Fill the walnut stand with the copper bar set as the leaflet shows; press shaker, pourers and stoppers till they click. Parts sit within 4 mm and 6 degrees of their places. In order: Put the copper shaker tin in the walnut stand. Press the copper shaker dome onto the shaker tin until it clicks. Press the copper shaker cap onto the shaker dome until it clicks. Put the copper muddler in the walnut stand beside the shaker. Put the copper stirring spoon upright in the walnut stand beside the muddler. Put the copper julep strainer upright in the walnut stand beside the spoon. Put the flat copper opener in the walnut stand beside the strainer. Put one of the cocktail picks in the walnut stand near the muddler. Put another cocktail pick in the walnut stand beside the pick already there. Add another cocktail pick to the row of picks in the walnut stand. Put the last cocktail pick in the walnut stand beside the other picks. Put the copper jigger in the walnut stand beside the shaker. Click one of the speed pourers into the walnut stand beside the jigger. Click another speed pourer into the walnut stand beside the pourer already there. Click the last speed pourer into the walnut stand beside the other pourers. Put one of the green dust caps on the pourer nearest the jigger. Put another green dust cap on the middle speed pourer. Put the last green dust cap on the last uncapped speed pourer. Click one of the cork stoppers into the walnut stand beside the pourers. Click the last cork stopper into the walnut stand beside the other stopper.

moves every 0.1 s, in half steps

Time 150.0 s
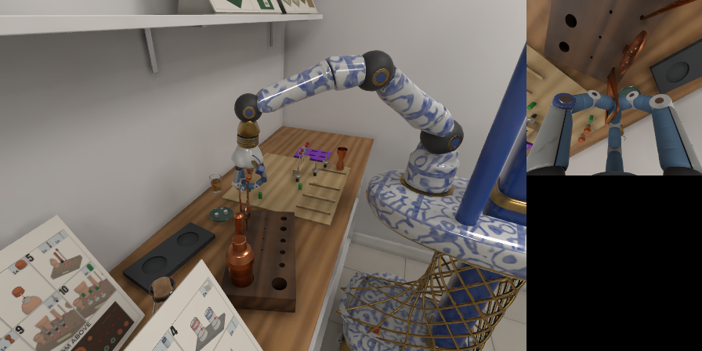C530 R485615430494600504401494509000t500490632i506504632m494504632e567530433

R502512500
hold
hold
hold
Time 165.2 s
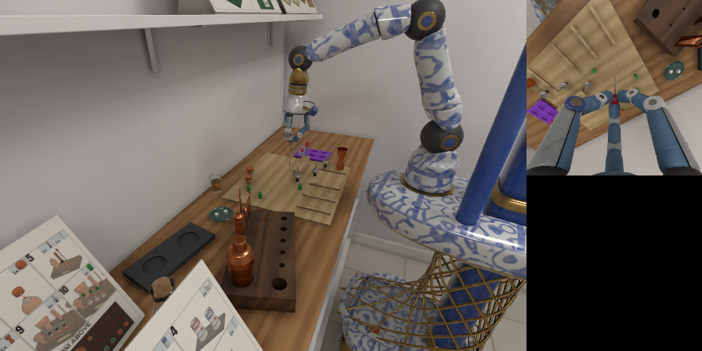C530 R523591470496600498400496499007t500489646i511507646m490506646e601502452

R466488396500492498500
R464490396500494498500
R464492396500494498500
R464496396500494500500e473516465
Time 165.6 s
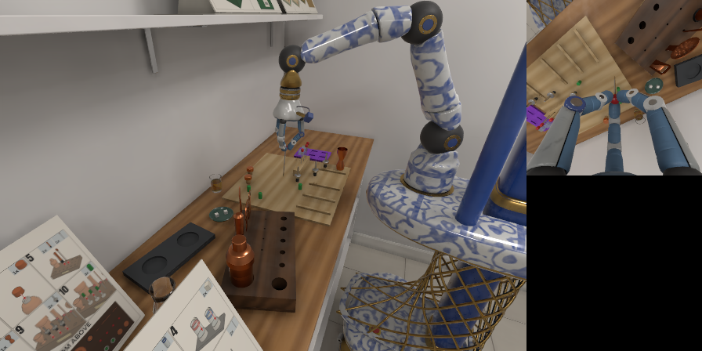C530 R516589451497600499400497495007t500489646i511507646m490506646e596504447

R466500396500494500500e469518462
R465502394500494498500e465522462
R464504396500494498500e461526463
R464510398500492500500
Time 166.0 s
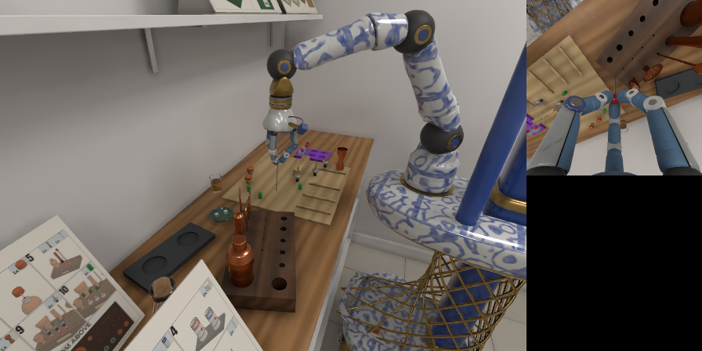C530 R508590426499600500401499490007t500489646i511507646m490506646e589509439

R464514398500492500500
R466520398500494500500
R466526400500494500500
R467538404500494500500
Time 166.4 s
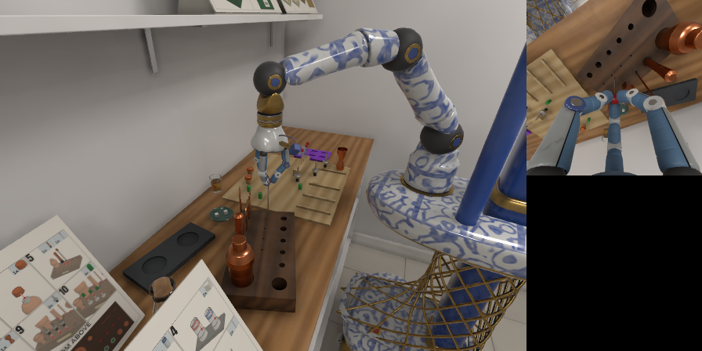C530 R501594405500600500401500485007t500489646i511507646m490506646e579518429

R470548413498494500500
R478556438498496500500
R487556463
R494546485
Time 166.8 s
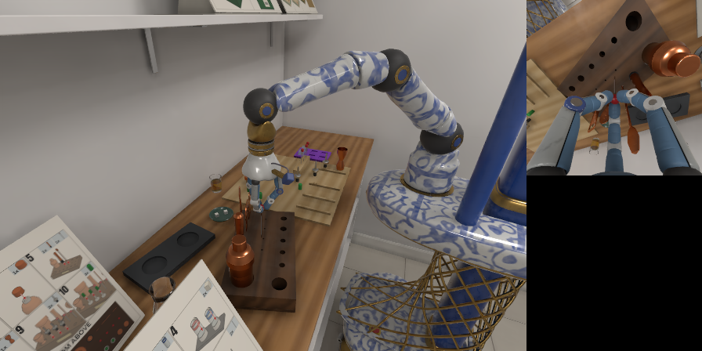C530 R497605394500600500401501483007t500489646i511507646m490506646e572528422

R497530494
R500514500
hold
hold
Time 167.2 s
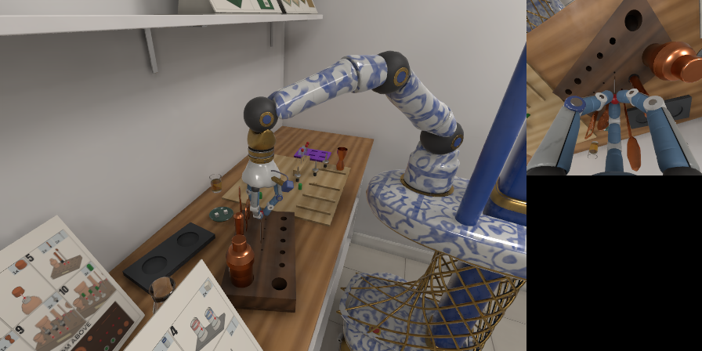C530 R497609393500600500401500483007t500489646i511507646m490506646e571529422

hold
hold
hold
hold
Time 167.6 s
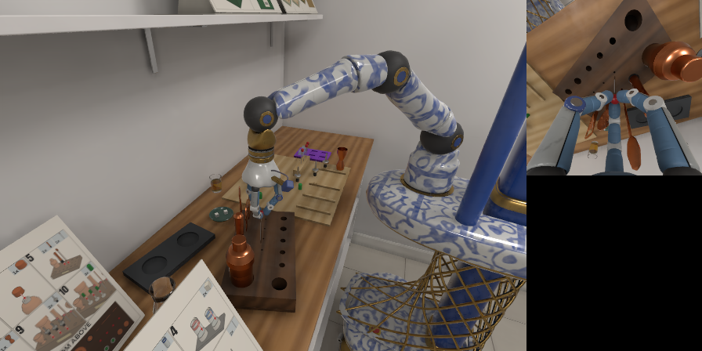C530 R496609393500600500401500483007t500489646i511507646m490506646e571529422

R500504500498500498500
R502510498495500497500
R502514498495500495500
R502516500495500497500
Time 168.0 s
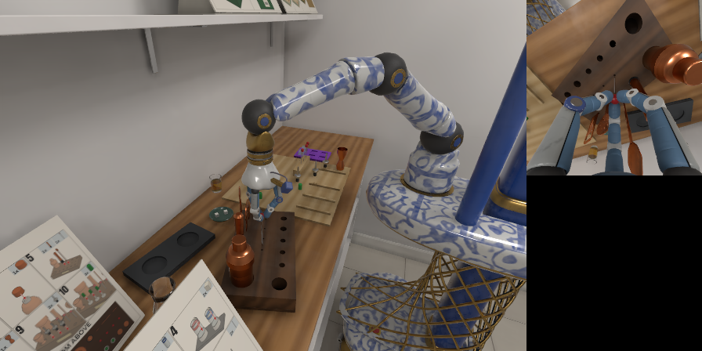C530 R497611392503600497402502483007t500489646i511507646m490506646e570530422

R500518500
R500518500
R500516500
R500512500
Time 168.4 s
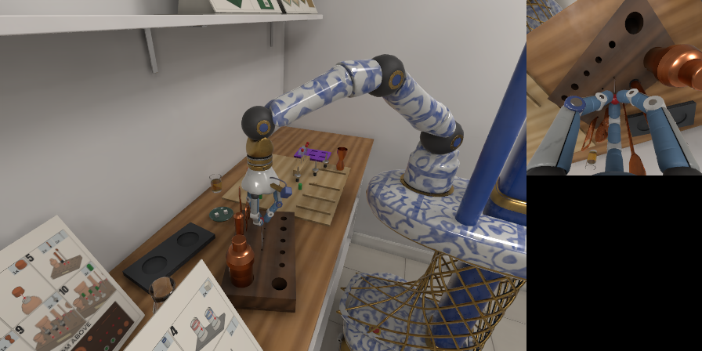C530 R497614392502600496402502483007t500490646i511506646m490506646e569531422

hold
R500508500
hold
hold
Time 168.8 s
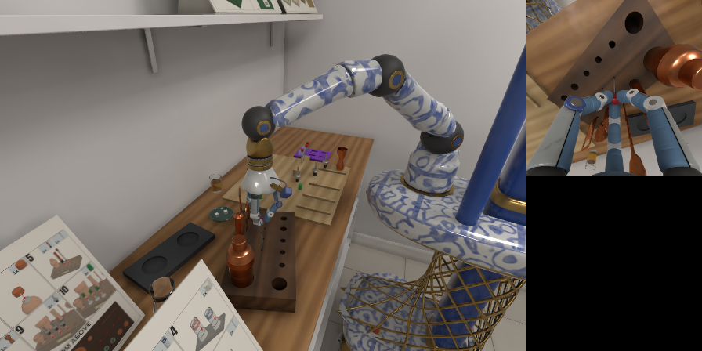C530 R497614392502600496402502483007t500490646i511507646m490506646e569531422

R502498500
R500488502i491495495m510494494
R499472504
R497462506
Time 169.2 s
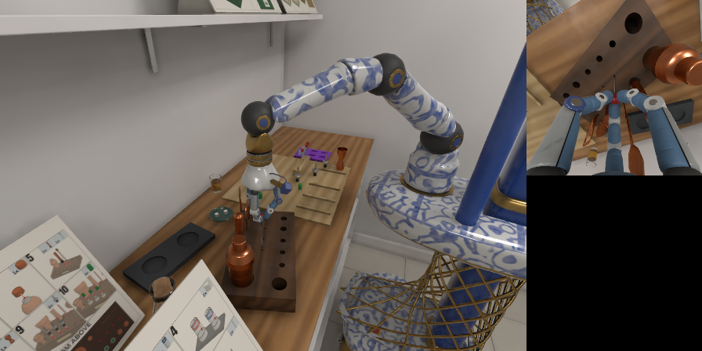C530 R497610393502600496402502483007t500490646i511507646m490506646e570530423

R497474505
hold
hold
hold
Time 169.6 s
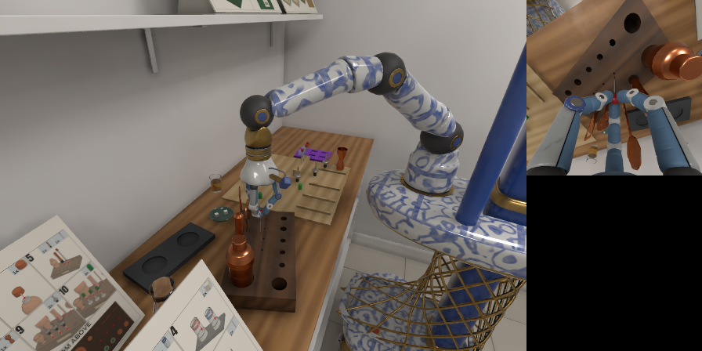C530 R496608393503600496402502483007t500490646i511507646m490506646e570530423

hold
hold
hold
R504504497
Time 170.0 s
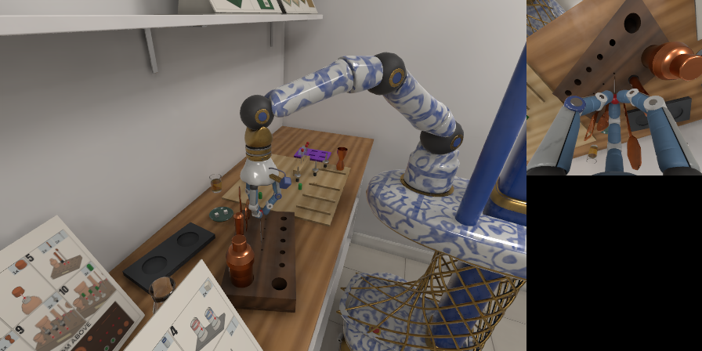C530 R496608393503600496402502483007t500490646i511507646m490506646e570530423

R505508495498500502500
R505514495
R504516497496500503500
R502520498
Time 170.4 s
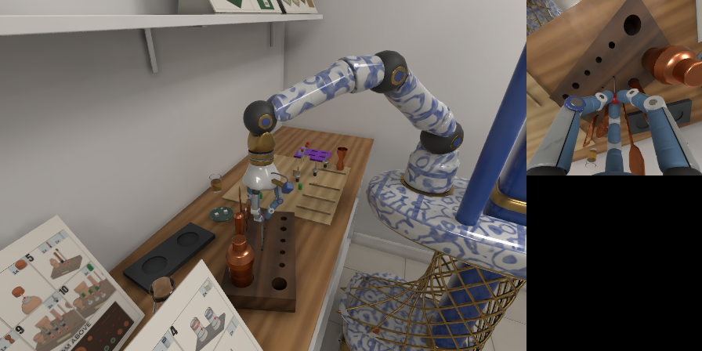C530 R497611392501600495401500483007t500490646i511507646m490506646e571529423

R500518500
R500516500
R500512500
hold
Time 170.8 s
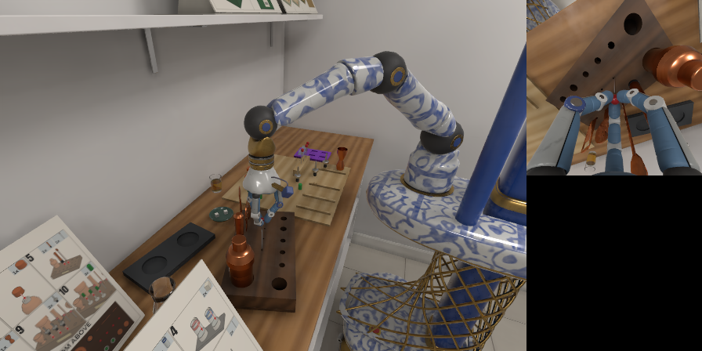C530 R497614392501600494401500483007t500490646i511507646m490506646e570529423

hold
R500506500
Ri491494496m511495495
R500504500
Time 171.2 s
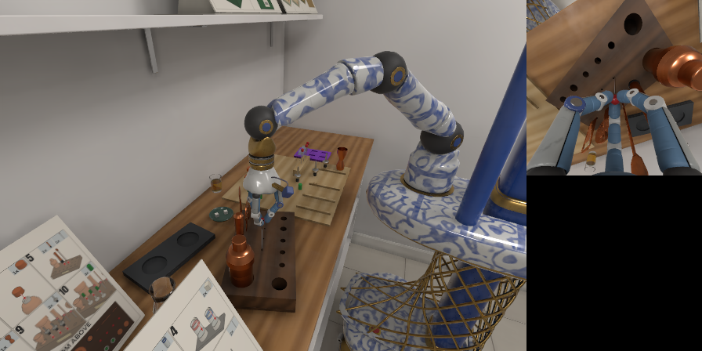C530 R497614392501600494401500483007t500490646i511507646m490507646e570529423

R500498500
R500488500
R498474502
R497462506
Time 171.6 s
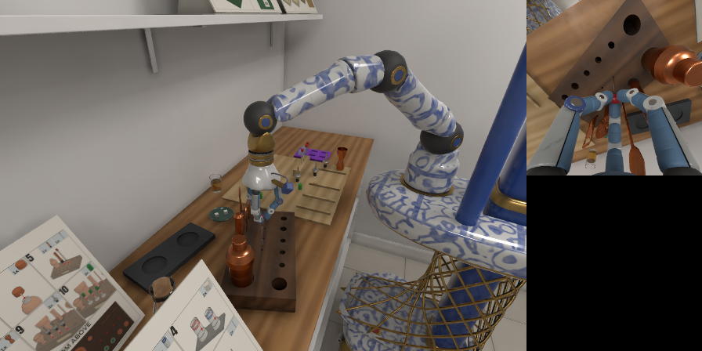C530 R497611393501600494401500483007t500490646i511507646m490507646e571529424

R497474506
R498490502i489495494m510494494
hold
hold
